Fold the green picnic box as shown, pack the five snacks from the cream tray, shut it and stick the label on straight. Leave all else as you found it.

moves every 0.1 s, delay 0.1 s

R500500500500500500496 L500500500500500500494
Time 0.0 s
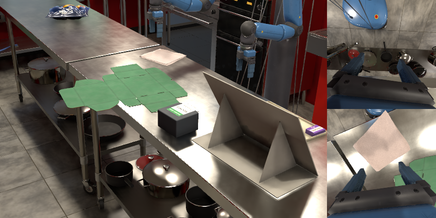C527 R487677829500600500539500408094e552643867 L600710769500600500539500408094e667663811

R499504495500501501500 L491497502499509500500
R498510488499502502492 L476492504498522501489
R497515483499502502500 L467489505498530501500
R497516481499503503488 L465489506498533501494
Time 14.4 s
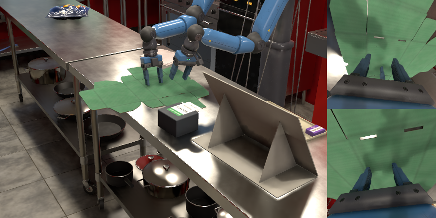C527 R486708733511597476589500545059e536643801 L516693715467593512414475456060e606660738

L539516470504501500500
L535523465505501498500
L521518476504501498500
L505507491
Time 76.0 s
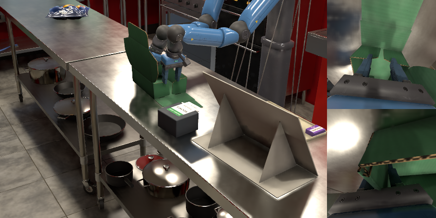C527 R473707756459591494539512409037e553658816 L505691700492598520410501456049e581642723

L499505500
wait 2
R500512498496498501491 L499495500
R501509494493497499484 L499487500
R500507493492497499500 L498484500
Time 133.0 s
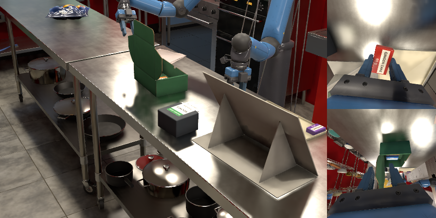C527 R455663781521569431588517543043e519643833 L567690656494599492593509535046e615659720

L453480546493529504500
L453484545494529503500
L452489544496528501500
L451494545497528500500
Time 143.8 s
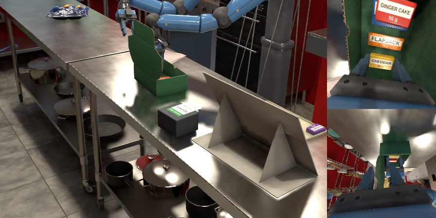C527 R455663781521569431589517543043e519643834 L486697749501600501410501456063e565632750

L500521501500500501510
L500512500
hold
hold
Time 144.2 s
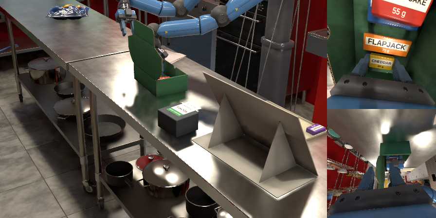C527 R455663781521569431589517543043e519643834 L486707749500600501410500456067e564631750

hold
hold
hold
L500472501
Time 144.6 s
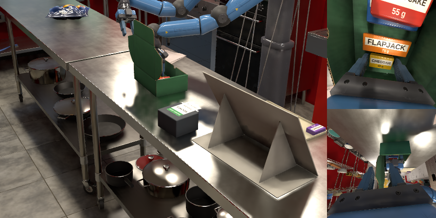C527 R455663781521569431589517543043e519643834 L486707749500600501410500456073e564631750

L500445500
L502446499
L505463497499499500500
L511478491499497500500
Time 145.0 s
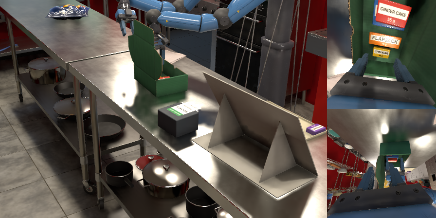C527 R455663781521569431589517543043e519643834 L486689749499600501410500456073e566634750

L519491483498494501500
L530498474497490503500
L540499466497487504500
L549499458496485505500
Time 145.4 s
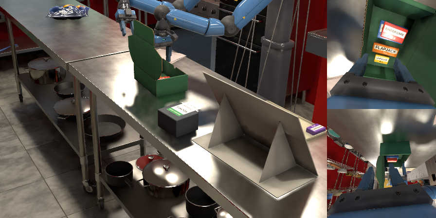C527 R455663781521569431589517543043e519643834 L496685740496600497416495446073e574642747

L556499453495483505497
L560499449495481505500
L563500446495480505500
L565500444495479505500
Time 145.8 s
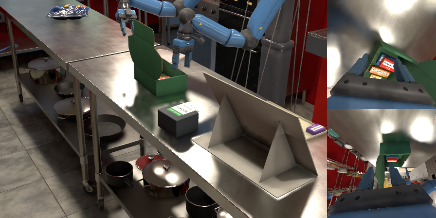C527 R455663781521569431588517543043e519643833 L520684720489599489434484427073e595656743

L567500443496479505500
L565500444496480504500
L563501445497481503500
L559501449498482503500
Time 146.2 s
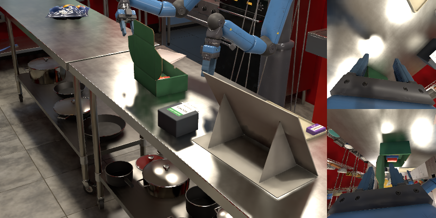C527 R455663781521569431588517543043e519643834 L549684696486597480460476412070e617664741

L555500452499483502500
L551501455500485501500
L550503456501485500497
L549504456502485500500
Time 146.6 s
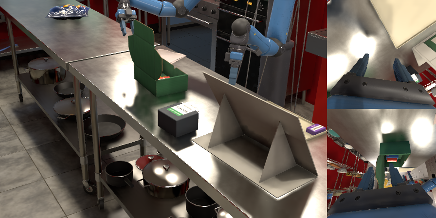C527 R455663781521569431589517543043e519643834 L572684675488597477483475405070e626665741

L549505456502485500500
L549506456502486500500
L550507456503485500500
L549508456504485500500
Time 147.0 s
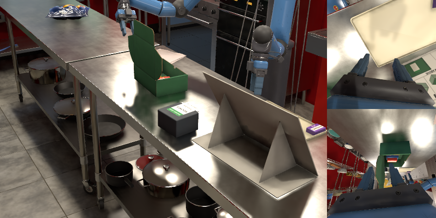C527 R455663781521569431589517543043e519643834 L593687657492597479504479402067e628665735

L549510456505485499500
L549510456505485499500
L549511456505485499500
L550512456506485499500
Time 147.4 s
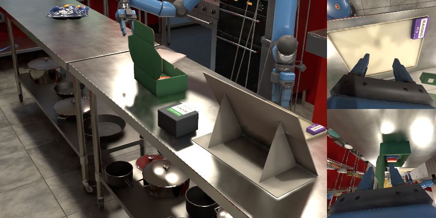C527 R455663781521569431589517543043e519643834 L615691638496599486526487404067e630662722

L549512456507484499497
L548511456508484499500
L547511458508486499500
L533508471505490499500
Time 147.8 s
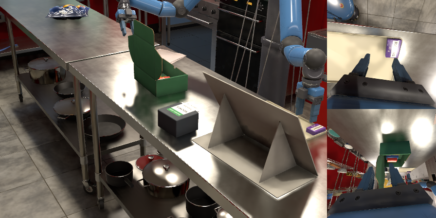C527 R455663781521569431589517543043e519643834 L636697619499600497548498412064e635653703

L514502488
R500500501 L503499498
hold
L500499501500500500500
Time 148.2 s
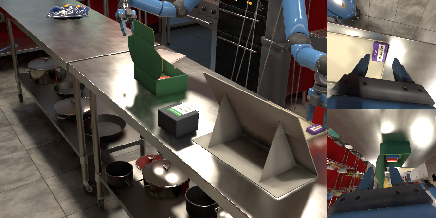C527 R455663781521569431588517543043e519643833 L642698614500600500553500415064e638646694

hold
hold
hold
hold
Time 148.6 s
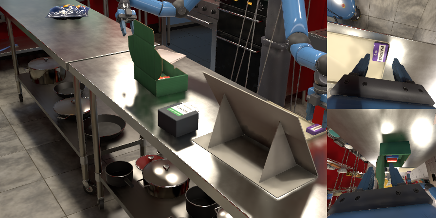C527 R455663781521569431589517543043e519643834 L642698614500600501553501415064e638646693

L501507502500499500500
L503514505500498500500
L504518507499498500500
L503517506499498500500
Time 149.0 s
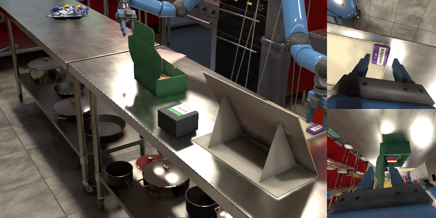C527 R455663781521569431589517543043e519643833 L642702615500600501555500416064e639647694

L502510504
hold
hold
L500500500500500500472
hold
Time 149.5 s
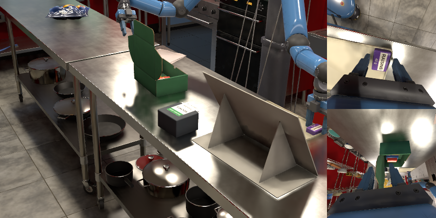C527 R455663781521569431589517543043e519643834 L643706617500600500556500417064e639649697

L500499500
hold
hold
hold
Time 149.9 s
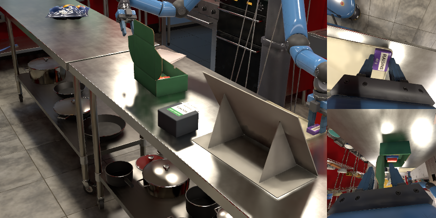C527 R455663781521569431589517543043e519643833 L643706617500600500556500417043e639649697

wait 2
L500480500500500500490
L497461500
L483460501499495502500
L465469503498490505500
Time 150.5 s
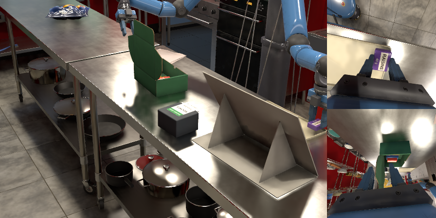C527 R455663781521569431589517543043e519643833 L643698617500600500556500417043e639648696

L444476506497485508500
L427479509496482511500
L419483512496482511500
L418487516497483510500
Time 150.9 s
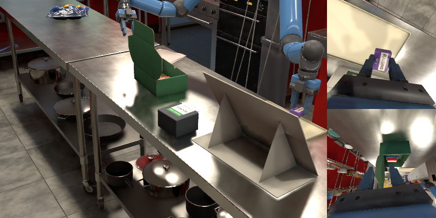C527 R455663781521569431589517543043e519643834 L620686619490599493572503430043e632650699

L428492521498488507500
L438496527499495504500
L444498534
L446500542500502500500
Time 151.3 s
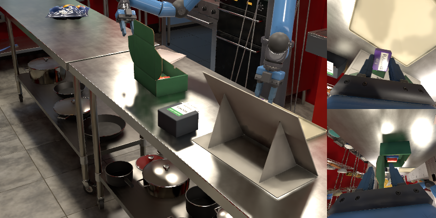C527 R455663781521569431589517543043e519643833 L588682628482598487582508444043e622654706

L445500549501505499500
L442500555501507498500
L440500560501508497500
L440500564502508497500
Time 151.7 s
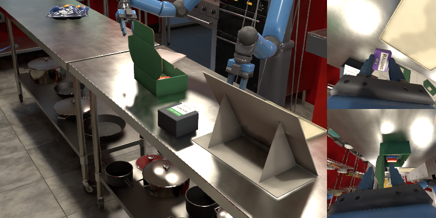C527 R455663781521569431588517543043e519643833 L563682648483598489579507439043e614657716

L440499567502509497500
L441499569502510496500
L443500570502510496500
L444500569502510496500
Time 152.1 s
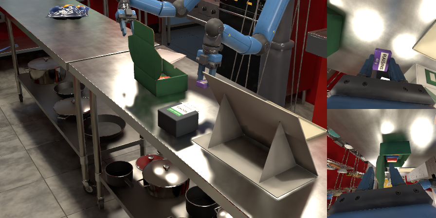C527 R455663781521569431589517543043e519643833 L537682677488599493571504429043e603656726

L446500568502511496500
L448499566502511496500
L453499562502510496500
L457499557502509497500
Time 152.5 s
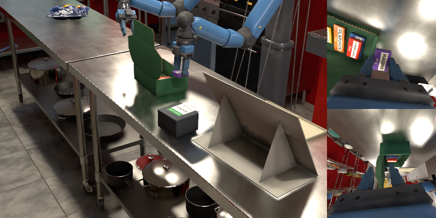C527 R455663781521569431589517543043e519643833 L513683707494600496559501419043e588651734

L462499550502508497500
L467499544502507498500
L474499535501506498500
L480500526501505499500
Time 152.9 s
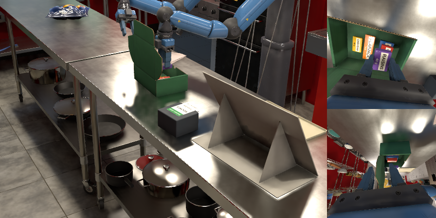C527 R455663781521569431589517543043e519643833 L496683730499600499549500413043e574642742

L488504516501503500500
L495511508
L498527502
L500540500500500500500
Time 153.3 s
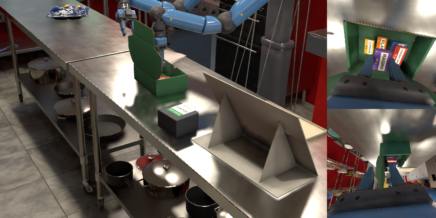C527 R455663781521569431589517543043e519643833 L490685738500600500545500410043e570637745

L501538499
L500528500500500500510
L500515500
hold
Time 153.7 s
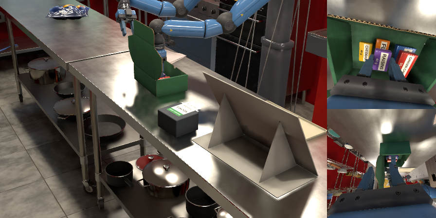C527 R455663781521569431589517543043e519643833 L490701738501600500545500410043e570637745

hold
hold
L500500500
hold
hold
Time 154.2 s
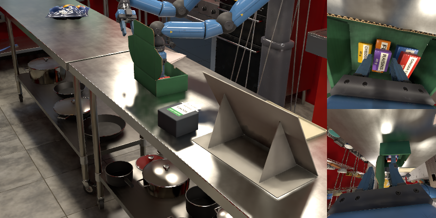C527 R455663781521569431589517543043e519643834 L490702738501600500545500410053e570637745

hold
R500500498501500500500 L500472500
R499500496502500499500 L500443500501500501500
R499499495502500498500 L498430499505497503500
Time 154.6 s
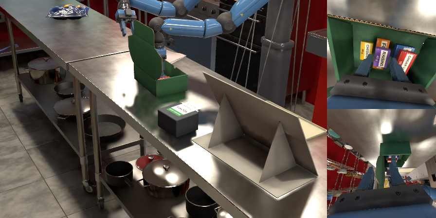C527 R455663781521570432589516544043e519642833 L490694738500600500545500410053e570638745

R499499494502500498497 L496427497510493504497
R499500494502500498500 L491422494520487508500
R498500494 L486418492530481512500
R498500494502500499500 L483420489536476515500
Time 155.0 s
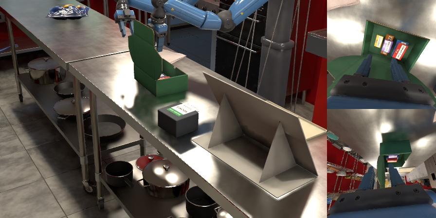C527 R454663778523571434589512544040e517640831 L487661737488597521556524421053e568634740

R498500494502500498500 L482423488539473516500
R499499495502500498500 L484434489538472514495
R499499495502500498500 L486447489534473510492
R499499496 L491467489526476503500
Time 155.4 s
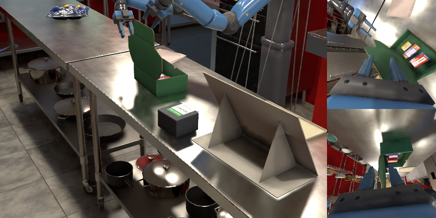C527 R453663776525572436589508544040e515638830 L480631732453569555568568473042e569632725

R498500496501500499500 L495484488521479496500
R498501496502500498500 L500495480521483489500
R498500495502500498500 L505502470524487484495
R498500494502500498500 L511509459528491480500
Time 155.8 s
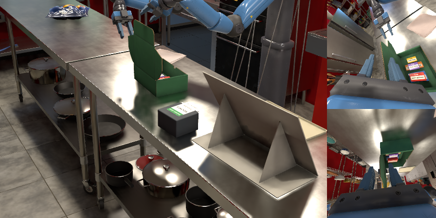C527 R453663774527573437589505545040e514636828 L479625724442555561577562517037e574634720

R499500493 L515514452531494477497
R499499494501500499500 L516517456527497479500
R499500497501500499500 L514517465522499483500
R499500499501501499500 L512518470519499484500
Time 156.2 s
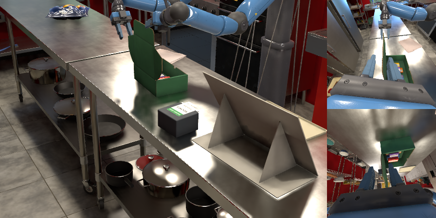C527 R452663771529574439589502545040e512633826 L485632706453542577588523541034e575627707

R500500500501501499500 L510515476515499486500
L506508488508499493500
hold
R500499500
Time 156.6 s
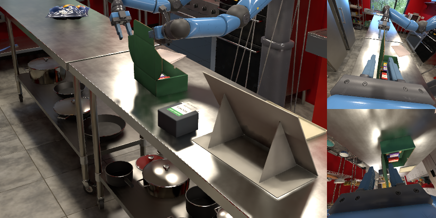C527 R451664771529574440590501544040e511632826 L488637697458534584589501545034e574618699

hold
R502500497500499500493 L499501503500500499496
R507502488500499499500 L496503510
R510503481501499499488 L492505517500500499492
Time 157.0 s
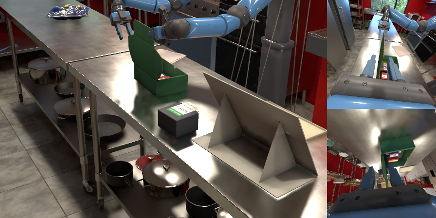C527 R452664770530574440589501545040e511632825 L488637698458534584589500545034e574619699

R512503478501499499500 L491507519501499498500
R510502482501500498500 L493505516
R506501490 L497503509
R501500498500500500500
